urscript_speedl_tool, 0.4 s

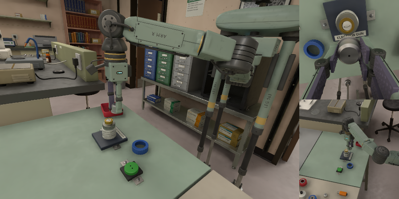R -100 207 461, 1 100 1, -45 0 90, 33. Camera 333, 2 36 93, 100 -6 0

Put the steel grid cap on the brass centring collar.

speedl(in_tool([0.057, -0.007, 0.051, 0.00, 0.00, 0.00]), a=5)
rq_move(255)
